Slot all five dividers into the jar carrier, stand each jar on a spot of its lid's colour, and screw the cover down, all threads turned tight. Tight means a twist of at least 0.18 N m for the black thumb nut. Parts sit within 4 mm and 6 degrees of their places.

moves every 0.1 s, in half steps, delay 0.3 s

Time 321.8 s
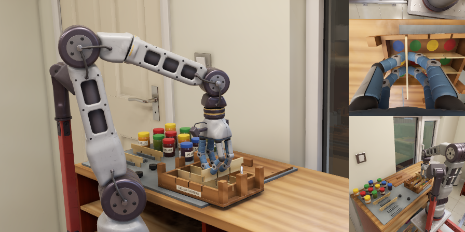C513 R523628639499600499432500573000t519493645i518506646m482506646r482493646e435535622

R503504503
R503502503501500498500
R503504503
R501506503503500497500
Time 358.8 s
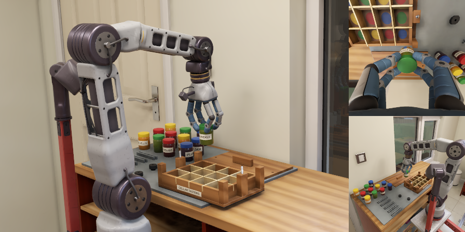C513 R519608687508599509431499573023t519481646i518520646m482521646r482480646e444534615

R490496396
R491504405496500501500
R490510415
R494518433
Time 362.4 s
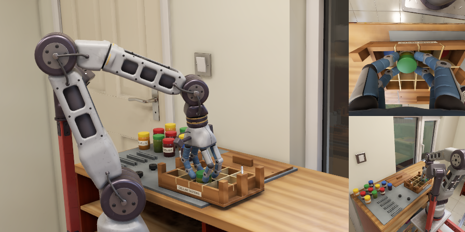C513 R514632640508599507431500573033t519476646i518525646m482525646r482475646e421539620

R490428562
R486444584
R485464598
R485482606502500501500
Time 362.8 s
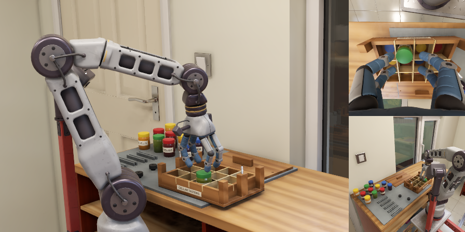C513 R514622643508599507431500573052t519466646i518534646m482534646r482466646e418540617

R482494608
R482502608
R483506610
R483510610
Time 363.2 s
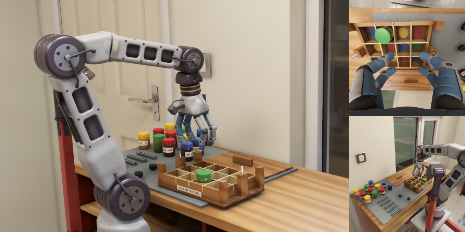C513 R511613663508599507431501573053t519466646i518534646m482534646r482466646e427538607

R483510610
R483508610
R483508610
R484508608
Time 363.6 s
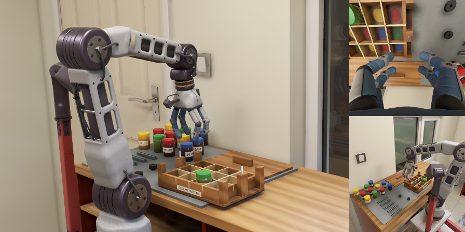C513 R507614686509599506431501573053t519466646i518534646m482534646r482466646e443535610

R484508608
R484508608
R483508610
R483508610
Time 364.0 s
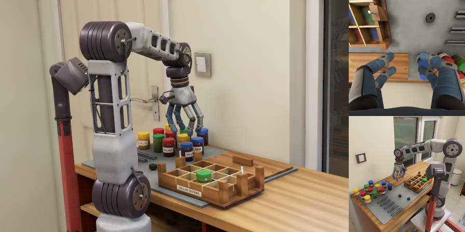C513 R504615707508599507431501573053t519466646i518534646m482534646r482466646e454532623

R484508608503500499500
R482508608
R482508608
R484508608
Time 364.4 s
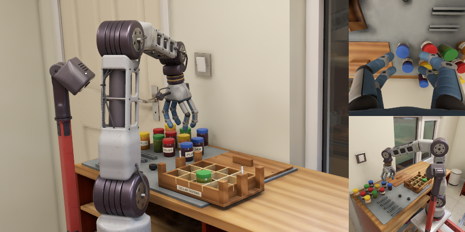C513 R500616733508599507431501573053t519466646i518534646m482534646r482466646e462534642

R484506608
R484506608502500501500
R482508608
R482508608
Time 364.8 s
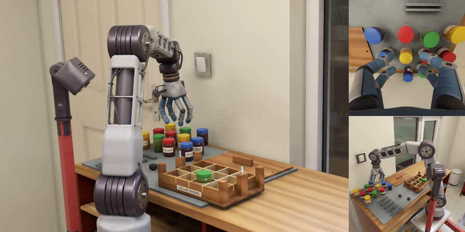C513 R496618756509599507431501573053t519466646i518534646m482534646r482466646e466539661

R483510606
R485516598
R486522588
R491528566
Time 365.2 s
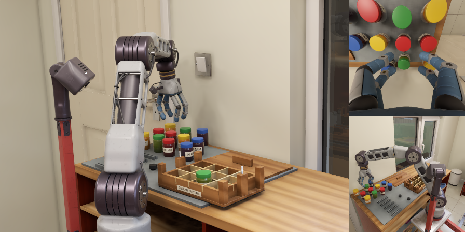C513 R492619779509599507431501573053t519466646i518534646m482534646r482466646e467549682

R493532546
R496526526
R498520512
hold
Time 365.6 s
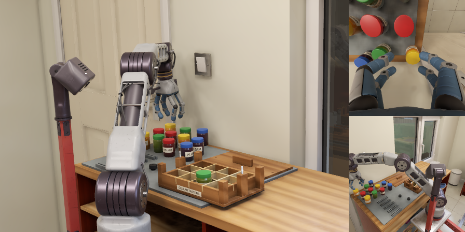C513 R490624798509599507431501573053t519466646i518534646m482534646r482466646e468563700

R500504500
hold
hold
hold
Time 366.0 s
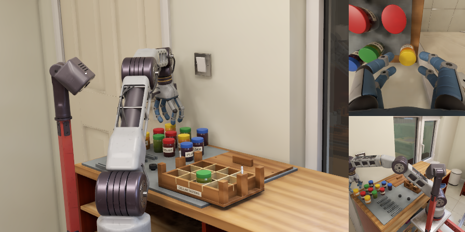C513 R489628801509599508431501573053t519466646i518534646m482534646r482466646e468566703

R499510502t500503501i500497501m500497501r500503501
R497522501t500504501i500496501m500495501r500505501
R497528501t500504500i500496500m500495500r500505500
R499524502502500501500t500505500i500495500m500494500r500506500
R500518500t500505500i500495500m500494500r500506500
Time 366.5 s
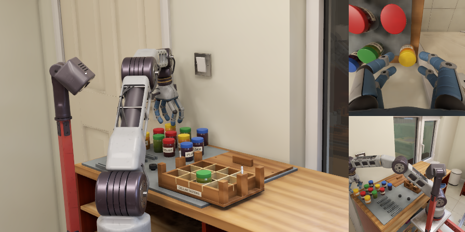C513 R489630802509599508431500573050t519467647i518533646m482533647r482467647e468566703

R500508500t500505500i500495500m500494500r500505500
R500504500t500505500i500495500m500494500r500505500
Rt500505500i500495500m500494500r500506500
R500500500t500505500i500495500m500494500r500505500
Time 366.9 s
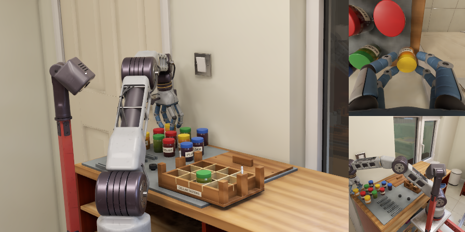C513 R489634802509599508431500573038t519473647i518528647m482526647r482474647e468566703

Rt500505500i500495500m500499500r500501500
Rt499500500i500495500
Rt500503499i500496499m500493498r500506498
Rt500508497i500489496m500485495r500514495
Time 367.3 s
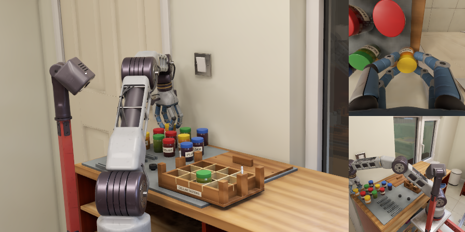C513 R489635802509599508431500573028t519478647i518522647m482522648r482478647e468566703

Rt500512496i500487495m500482494r500517494
R500496500m500484494
R500480500
R501458498m500484494
R505430485
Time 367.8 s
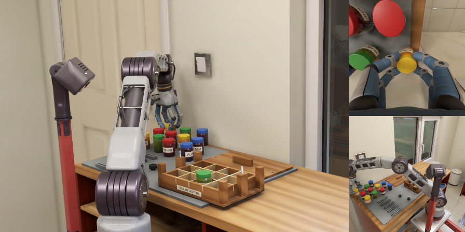C513 R489635802509599508431500573024t519480646i518520646m482520647r482479646e468566703

R511414466i500486495m500483494r500516494
R520424439t500512496i500484494m500481493r500518494
R528448414t500513495i500483494m500479492r500520493
R533466399i500482493m500478491r500521492
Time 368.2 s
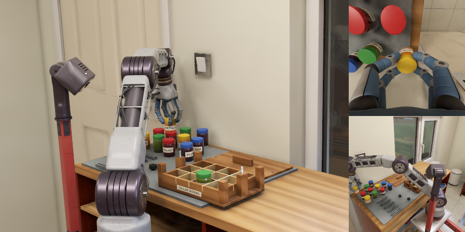C513 R489627801509599508431500573024t519480646i518520646m482520647r482480646e468565702

R532478395t499513495
R533488393
R533492393
R534492393
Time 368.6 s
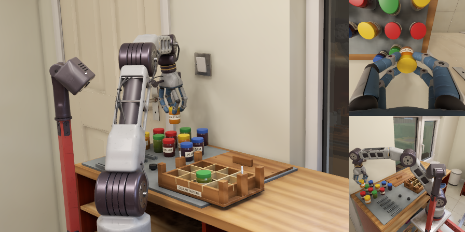C513 R495614784509599509431499573023t519481646i518520646m482520647r482480646e469551686

R534492393
R534492393
R533492393
R533492393
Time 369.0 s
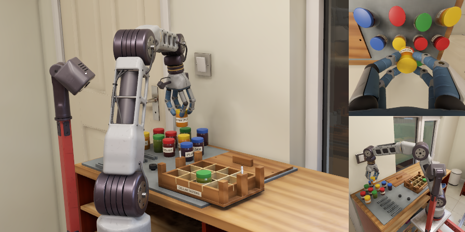C513 R502612761508599509431499573023t519481646i518520646m482520647r482480646e468540665

R534494395
R534494395
R534492393
R533492393
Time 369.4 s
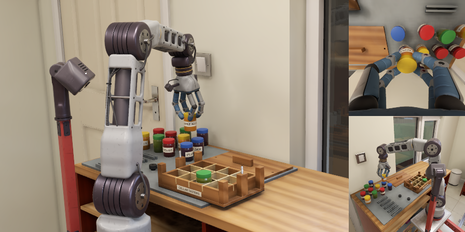C513 R509611738508599509431499573023t519481646i518520646m482520647r482480646e465535646

R532492395
R534492393496500499500
R534492393
R534494393
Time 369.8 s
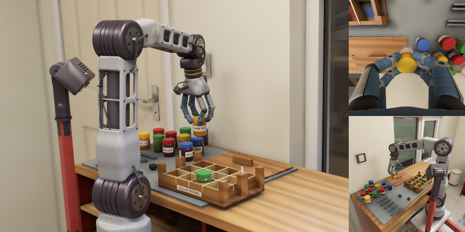C513 R516609715508599509431499573023t519481646i518520646m482520647r482480646e459533631

R534492395
R534494395
R534496395
R532502401
